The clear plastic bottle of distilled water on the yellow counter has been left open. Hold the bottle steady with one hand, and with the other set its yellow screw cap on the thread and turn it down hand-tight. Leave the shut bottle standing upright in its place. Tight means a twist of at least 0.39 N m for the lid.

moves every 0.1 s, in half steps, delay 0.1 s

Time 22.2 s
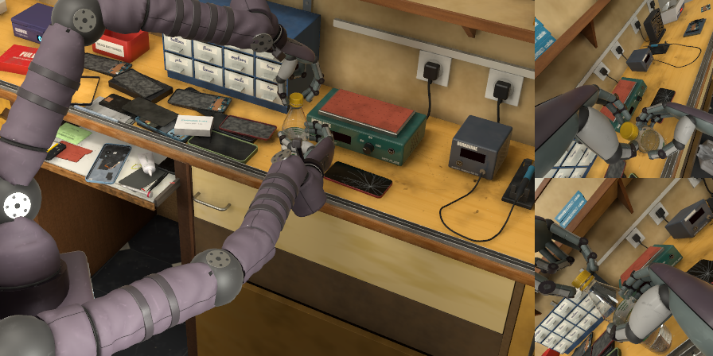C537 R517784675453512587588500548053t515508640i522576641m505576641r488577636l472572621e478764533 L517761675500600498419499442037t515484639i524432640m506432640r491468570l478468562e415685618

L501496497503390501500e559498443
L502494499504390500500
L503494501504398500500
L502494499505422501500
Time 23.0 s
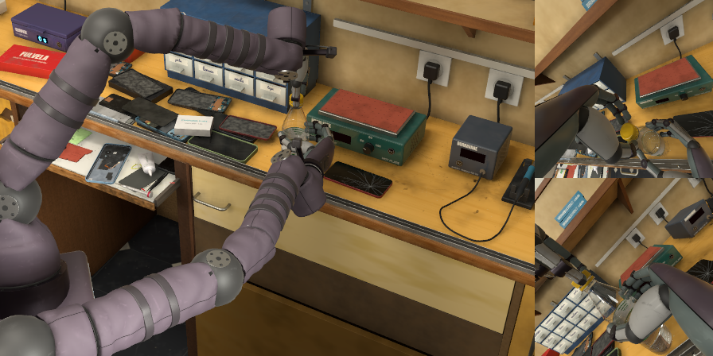C537 R517784675453512587588500548053t515508640i522576641m505576641r488577636l472572621e478764533 L517760675500600500487500401037t515484639i524432640m506432640r491468570l478468562e429687607

hold
hold
L500498496t500496500i500504500m501504500
L500498493
Lt500496500i500504500m500504500
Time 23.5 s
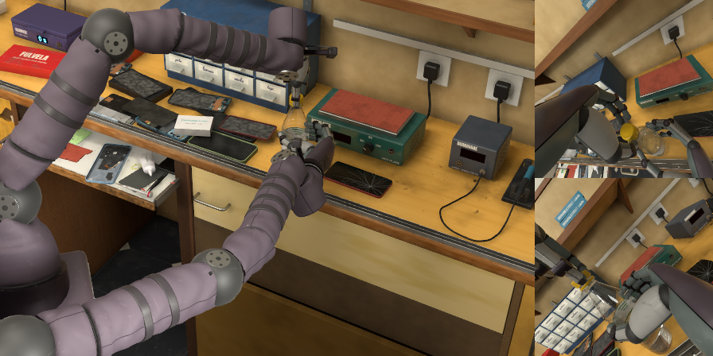C537 R517784675453512587588500548053t515508640i522576641m505576641r488577636l472572621e478764533 L517760675500600500487500401033t516482639i524434640m506434640r491468570l478468562e429687607

Lt499497500i500504500m500504500
Rt499528495 Lt499497500i500504500m500499500
L498496497500502500500t500497500i500504500m500499500
L498496497500516500500t500501500i500504500
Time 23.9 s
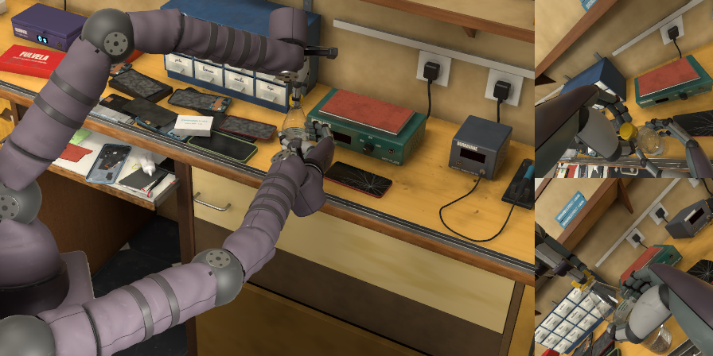C537 R517784675453512587588500548053t516508640i522576641m505576641r488577636l472572621e478764533 L518760675500600500487500401027t515479639i524439640m506436640r491468570l478468562e429687607

L498498497500534500500t500496499i499502499m500503499
L498498497500568500500t501485497i498507497m500508497r500499498l500499498
L498500497499598498500t502475493i498511495m500512495r500500496l500500497
L498498497499610498500t502473492i498513495m499513495r500500496l500500497
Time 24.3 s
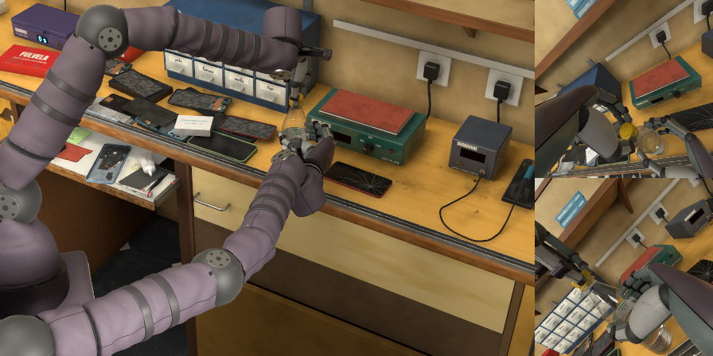C537 R517784675453512587588500548053t516508640i522576641m505576641r488577636l472572621e478764533 L518760675499600500464500407024t516478639i523440640m506437640r491468569l478468561e423685610

L496496498501606497500t501473492i498514495r500499496l500499497
L499496498501598497500r500499496l500499497
R498498497 L499496498499596498500l500499497
L499496498499594498500i498512496r500499497l500499497
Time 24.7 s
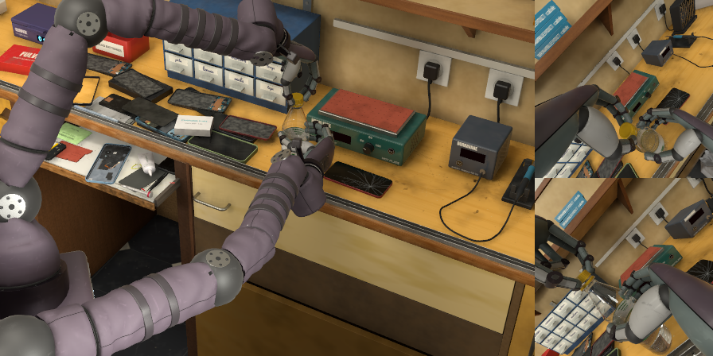C537 R517784675453512587588500547053t516508640i522576641m505576641r488577636l472572621e478764533 L518761674499600500413499451022t517477639i523441640m505438639r491467563l478467557e414685619

L497498499499590498500t499473492r500499497l500499497
L497496499499584498500
L497496499499576498500r500499497l500499498
L499496498497566499500
